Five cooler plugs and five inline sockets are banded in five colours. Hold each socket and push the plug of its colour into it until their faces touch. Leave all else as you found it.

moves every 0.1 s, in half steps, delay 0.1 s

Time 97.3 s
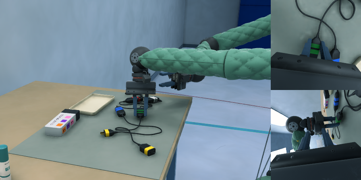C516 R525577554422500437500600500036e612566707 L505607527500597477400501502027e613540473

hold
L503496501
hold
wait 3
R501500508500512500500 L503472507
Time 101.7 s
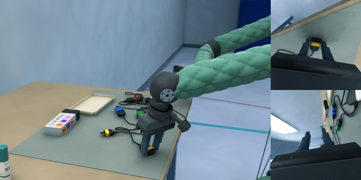C516 R524580557412500452500600500036e613569703 L510608460484597521421500438030e641516454

hold
hold
hold
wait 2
L503480507
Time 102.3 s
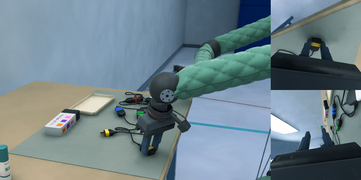C516 R524580557412500452500600500036e613569703 L510608460484597521421500438029e641517454

L503456514
L502430523501502502500
L504416537500506500500
L505424562500510500500
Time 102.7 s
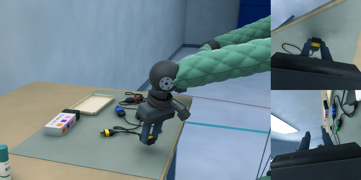C516 R524580557412500452500600500036e613569703 L510598464484597521421500439029e643514453

L505440584500514500500
L502462594500516500500
L503476600500516500500
L504482604500516500500
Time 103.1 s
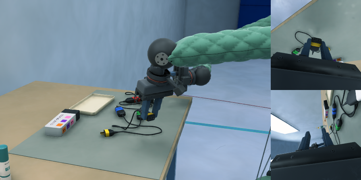C516 R524580557412500452500600500036e613569703 L510587482486597522415500448029e643513453

L504482602500518500500
L504482604500518500500
L504484604503518501500
L506484603500518500500
